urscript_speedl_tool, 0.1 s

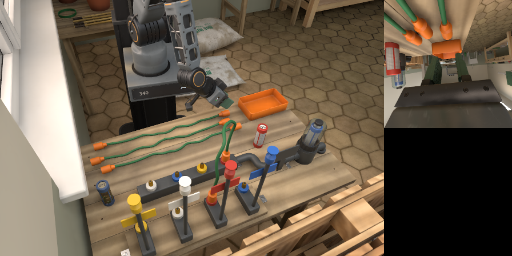R 128 668 764, 66 71 25, -38 3 92, 32. Base. Camera 752, 1 73 68, 100 -1 0

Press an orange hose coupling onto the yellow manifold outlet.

speedl(in_tool([0.038, 0.003, 0.042, 0.00, 0.00, 0.00]), a=5)
rq_move(168)
set_base([0.000, 0.000, 0.00])
